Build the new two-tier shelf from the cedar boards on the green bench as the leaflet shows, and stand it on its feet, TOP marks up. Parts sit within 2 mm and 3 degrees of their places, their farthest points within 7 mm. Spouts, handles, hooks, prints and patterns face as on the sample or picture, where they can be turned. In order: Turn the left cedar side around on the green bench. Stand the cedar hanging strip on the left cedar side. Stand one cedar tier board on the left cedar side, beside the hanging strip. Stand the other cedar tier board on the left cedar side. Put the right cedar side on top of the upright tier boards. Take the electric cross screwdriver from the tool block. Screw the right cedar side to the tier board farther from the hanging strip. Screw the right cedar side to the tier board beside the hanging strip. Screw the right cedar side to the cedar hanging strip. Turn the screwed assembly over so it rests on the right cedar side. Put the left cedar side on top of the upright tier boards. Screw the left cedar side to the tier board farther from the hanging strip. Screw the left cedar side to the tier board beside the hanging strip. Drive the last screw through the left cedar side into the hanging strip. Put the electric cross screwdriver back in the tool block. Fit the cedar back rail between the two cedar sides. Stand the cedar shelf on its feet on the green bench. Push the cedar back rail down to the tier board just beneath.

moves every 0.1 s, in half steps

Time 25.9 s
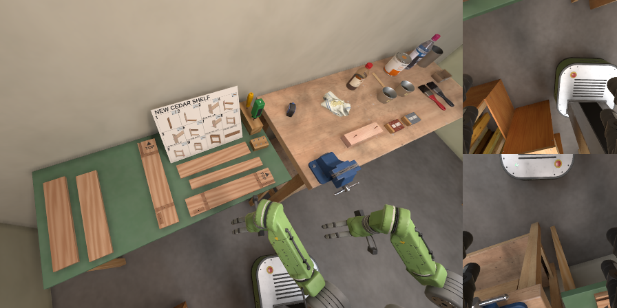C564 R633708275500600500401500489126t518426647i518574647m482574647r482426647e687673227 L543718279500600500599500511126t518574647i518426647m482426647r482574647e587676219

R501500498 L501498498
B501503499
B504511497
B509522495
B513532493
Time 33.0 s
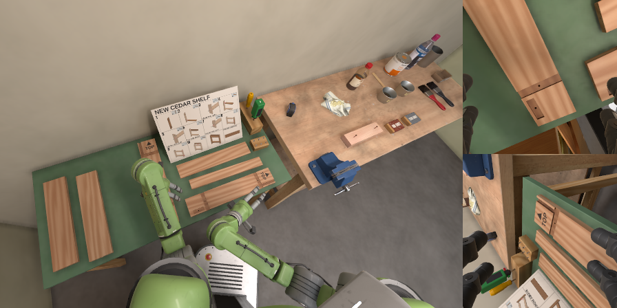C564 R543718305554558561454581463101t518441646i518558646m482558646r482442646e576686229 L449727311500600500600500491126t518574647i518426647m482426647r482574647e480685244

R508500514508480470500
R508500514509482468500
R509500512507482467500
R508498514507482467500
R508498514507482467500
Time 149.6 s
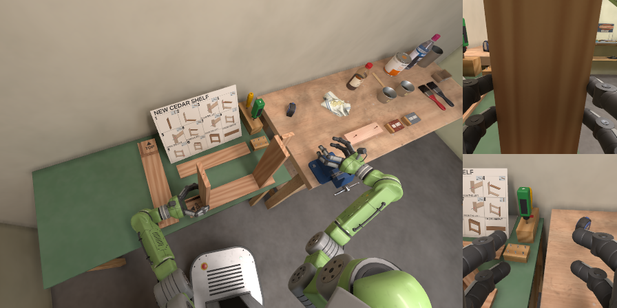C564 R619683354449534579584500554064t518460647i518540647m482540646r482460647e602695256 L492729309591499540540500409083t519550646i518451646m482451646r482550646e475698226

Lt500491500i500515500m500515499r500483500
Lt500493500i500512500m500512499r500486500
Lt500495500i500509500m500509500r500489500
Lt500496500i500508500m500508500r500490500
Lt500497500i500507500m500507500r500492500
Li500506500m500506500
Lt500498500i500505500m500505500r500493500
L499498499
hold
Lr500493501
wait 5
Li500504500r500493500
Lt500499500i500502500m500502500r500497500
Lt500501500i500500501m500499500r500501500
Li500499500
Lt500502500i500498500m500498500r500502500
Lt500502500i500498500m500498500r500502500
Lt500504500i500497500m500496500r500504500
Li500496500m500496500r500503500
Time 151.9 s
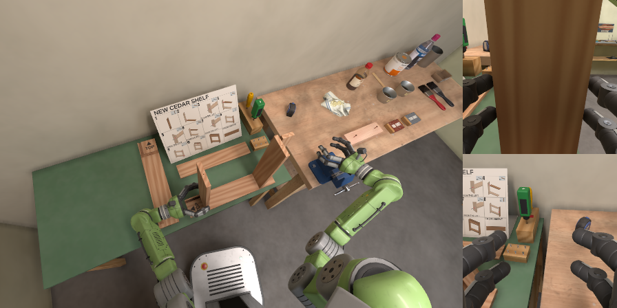C564 R619683354449534579584500554064t518460647i518540647m482540646r482460647e602695256 L491729309591499540540500409092t519555646i518447647m482447646r482554647e475698226

Lt500502500
hold
Lt500499500
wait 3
L482498490t500503500i500497500m500497500r500503500
L465498481t500505500i500495500m500495500r500504500
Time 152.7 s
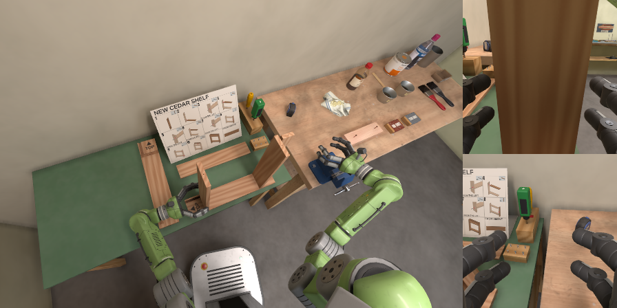C564 R619683354449534579584500554064t518460647i518540647m482540646r482460647e602695256 L489729308591499540540500409098t519557646i518443647m482443646r482557647e475698227

L456498478i500496500r500504500
L461496480
L476496487
hold
hold
hold
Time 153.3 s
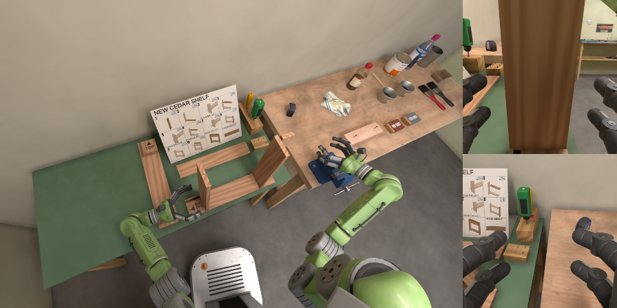C564 R619683354449534579584500554064t518460647i518540647m482540646r482460647e602695256 L483729305591499540540500409104t519561646i518440647m482440646r482560647e472697227

hold
L491500508503502509500t500498500i500501500m500502500r500498500
L483502520506502517500
L471504531507504524500
L467504538507504530500i500501500
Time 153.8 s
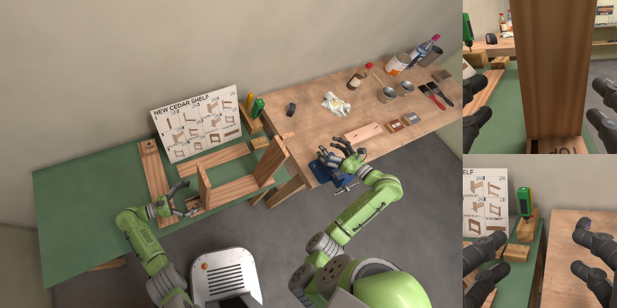C564 R619683354449534579584500554064t518460647i518540647m482540646r482460647e602695256 L479730309592507539538507408102t519559646i518441647m482441646r482559647e469697231

L464502544508506534500
L467504544508508537500
L467504544508508537500
L469506542508510534500
L471504542508512534500
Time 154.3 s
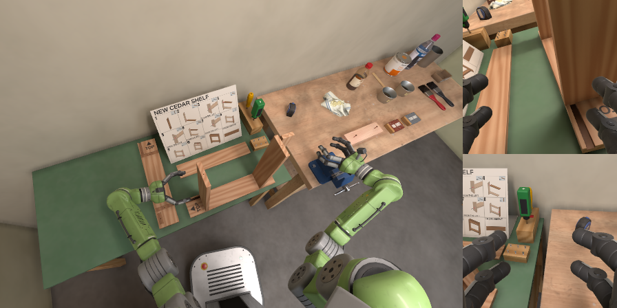C564 R619683354449534579584500554064t518460647i518540647m482540646r482460647e602695256 L470732321588533533526525407101t519559646i518441647m482441646r482559647e462694241

L474504542508512534500
L477504539508514534500
L477502537508516531500
L480502534508516531500
L481502532508518531500
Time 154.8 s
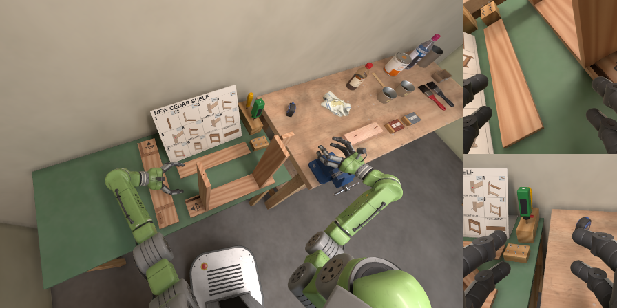C564 R619683354449534579584500554064t518460647i518540647m482540646r482460647e602695256 L463735332578558524500537407101t519559646i518441647m482441646r482559647e457689253

L483502528508520531500
L483502525507520530500
L486502523507520530500
L486502520507522530500
L484502515505522528500
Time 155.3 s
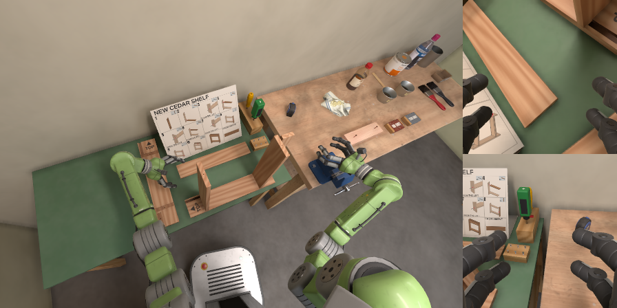C564 R619683354449534579584500554064t518460647i518540647m482540646r482460647e602695256 L459736338565574514474540412101t519559646i518441647m482441646r482559647e456685262

L484502513507522527500
L484502510507524527500
L483504506505526526500
L480504503505526526500
L479504498505524526500
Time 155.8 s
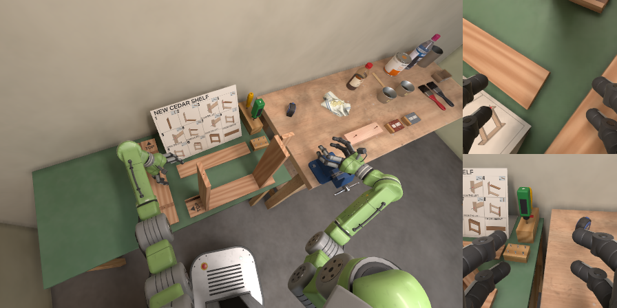C564 R619683354449534579584500554064t518460647i518540647m482540646r482460647e602695256 L453738341546589505444534425101t519559646i518441647m482441646r482559647e458683268

L476504496505524526500
L476504493504526527500
L473504490504526527500
L470504487505526526500
L468506484505526526500
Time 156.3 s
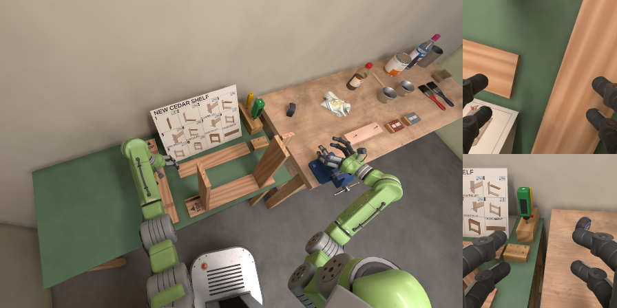C564 R619683354449534579584500554064t518460647i518540647m482540646r482460647e602695256 L445739339524597501421520442101t519559646i518441647m482441646r482559647e460685268

L466506480503524525500
L465502476501524527500
L463500474503522525500
L469500477501518521500
L479500481500514514500
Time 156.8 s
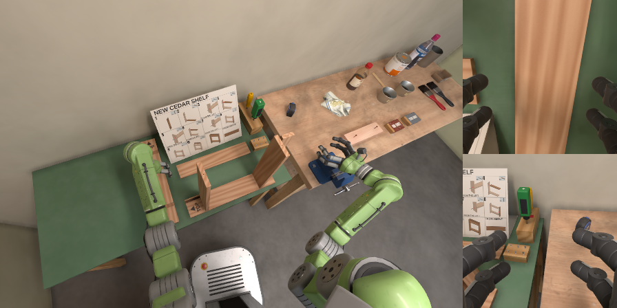C564 R619683354449534579584500554064t518460647i518540647m482540646r482460647e602695256 L437740334504600500409504458101t519559646i518441647m482441646r482559647e463690263

L489500489500508508500
hold
hold
hold
L499522504
L496544510
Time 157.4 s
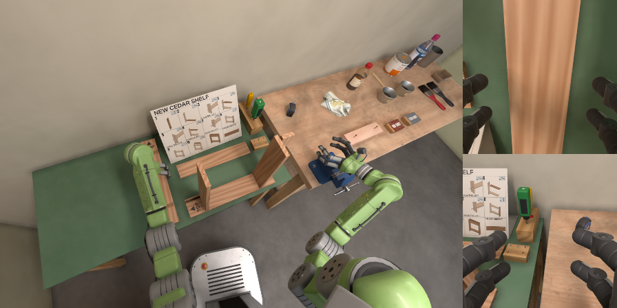C564 R619683354449534579584500554064t518460647i518540647m482540646r482460647e602695256 L435741333500600500408500462101t519559646i518441647m482441646r482558647e464691262

L497554508
L499552504
L500544500
L499532499501500501500
L500518497
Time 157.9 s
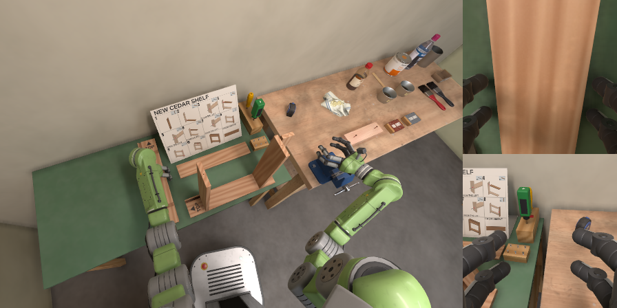C564 R619683354449534579584500554064t518460647i518540647m482540646r482460647e602695256 L434755335500600500408500462101t519559646i518441647m482441646r482558647e463694263

hold
hold
hold
Lt500495500i500505500m500506500r500495500
hold
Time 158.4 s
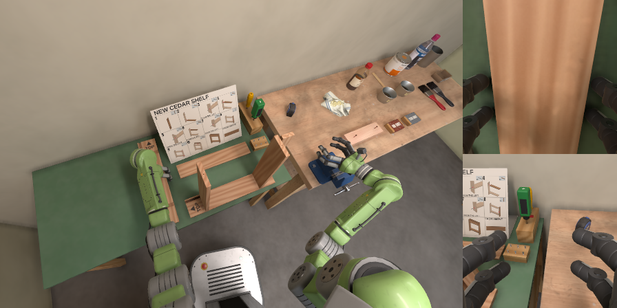C564 R619683354449534579584500554064t518460647i518540647m482540646r482460647e602695256 L434756335500600500408500462097t519556646i518443647m482444646r482557647e464694263

Li500505500m500506500r500495500
Lt500498500i500505500m500506500r500495500
Lt500498500i500505500m500506500r500495500
Lt500498500i500505500m500506500r500495500
Lt500497500i500505500m500501500r500499500
Lt500496500i500505500
Lt500494500i500510500m500511500r500489500
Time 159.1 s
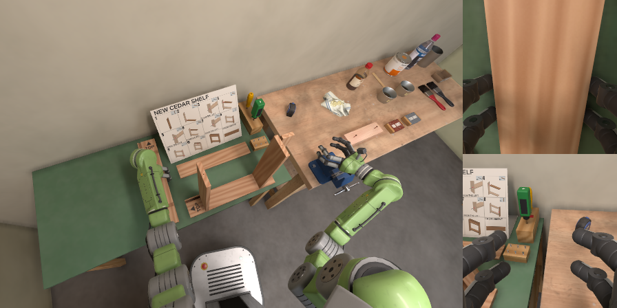C564 R619683354449534579584500554064t518460647i518540647m482540646r482460647e602695256 L434756335500600500408500462085t519551646i518450646m482450646r482551646e464694263

Lt500481500i500529498m500531497r500469498
Lt500468496i500546490m500548489r500452490
Lt500465494i500550487m500551486r500448487
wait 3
Lt500466495
hold
hold
L499486496
L496462496
L482436487
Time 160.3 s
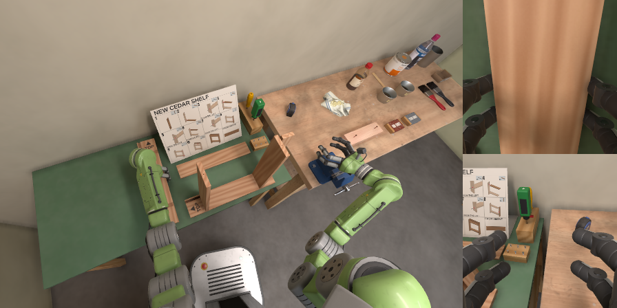C564 R619683354449534579584500554064t518460647i518540647m482540646r482460647e602695256 L434753334500600500408500462082t519550646i518452646m482452646r482550646e463693263

L458420471
L440420458
L430426451e469484488
L432440454e469488491
L445452464
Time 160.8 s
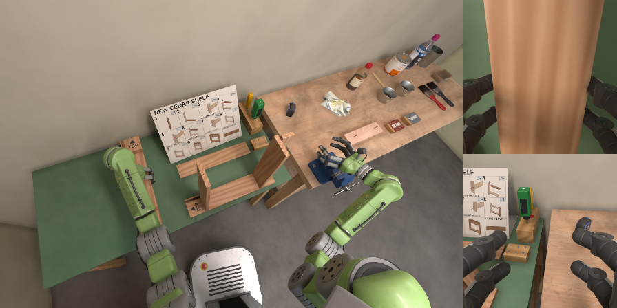C564 R619682354449534579584500554064t518460647i518540647m482540646r482460647e602695256 L420735324500600500408500462082t519550646i518452646m482452646r482550646e457690259

L466468477
L486484489
hold
hold
hold
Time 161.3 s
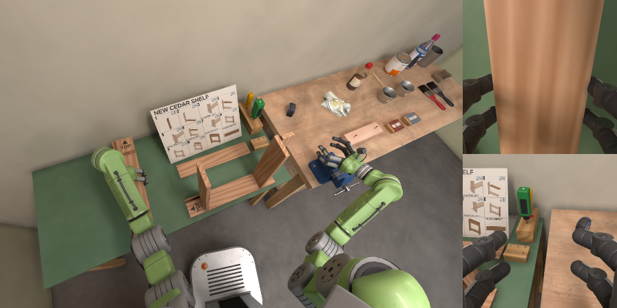C564 R619683354449534579584500554064t518460647i518540647m482540646r482460647e602695256 L415731322500600500408500462082t519550646i518452646m482452646r482550646e455688259

hold
L500494497
R500488497e500488500 L500486497e499488501
R500474497e500474500 L500474497e499476501
R500468497e500468500 L501466499e499466501
R500474497e501474501 L501470499e500472503
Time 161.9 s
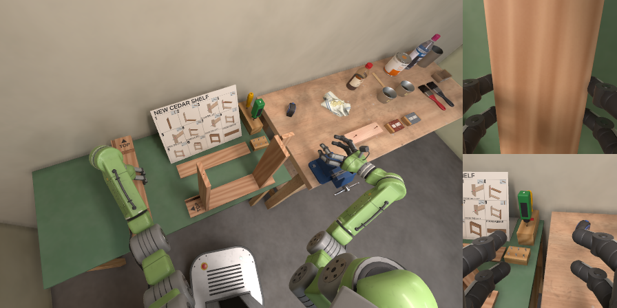C564 R619678354449534579584500554064t518460647i518540647m482540646r482460647e602691256 L415727322500600500408500462082t519550646i518452646m482452646r482550646e455684259

hold
L500494497
hold
hold
hold
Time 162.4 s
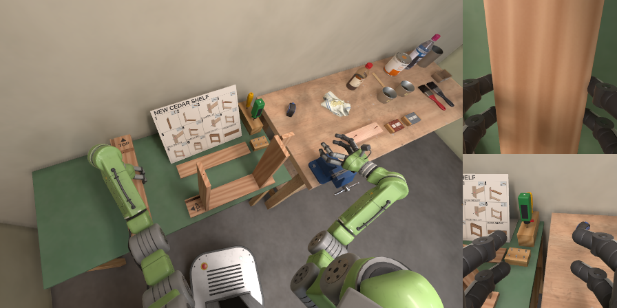C564 R619677354449534579584500554064t518460647i518540647m482540646r482460647e602689256 L415725322500600500408500462082t519550646i518452646m482452646r482550646e455683259

B500499501
R501498496 B500493505
B500483511
B500471519
B501461527
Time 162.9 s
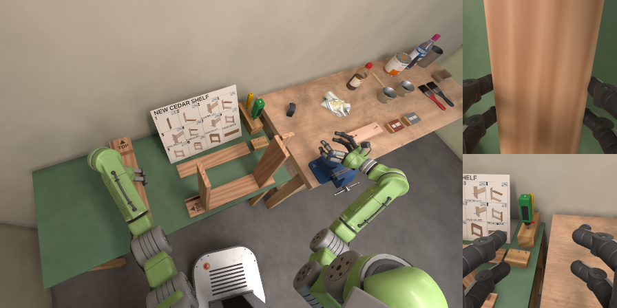C564 R618676356447534578583500556064t518460647i518540647m482540646r482460647e607689259 L416726320501600500409501460082t519550646i518452646m482452646r482550646e460683258

B502452533
B502446536
B502442538
B502442540
B502444539
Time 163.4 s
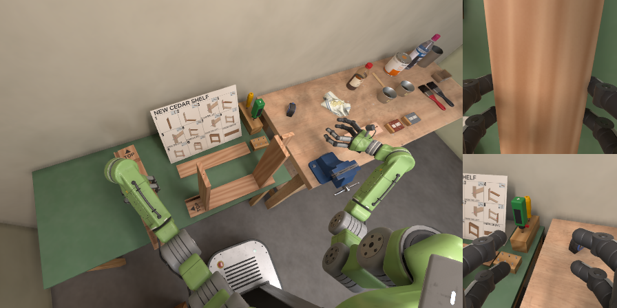C564 R627677375436534569574500568064t518460647i518540647m482540646r482460647e627689275 L432725310500600500415500447082t519550646i518452646m482452646r482550646e481683254

B501448536
B501454532
B501462526
B501471519
B500483512
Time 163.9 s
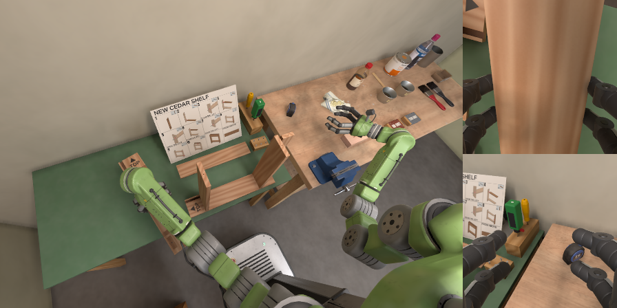C564 R631677390429534562566500575064t518460647i518540647m482540646r482460647e641689290 L444725303500600500422500438082t519550646i518452646m482452646r482550646e499683254

hold
L494500494
hold
hold
hold
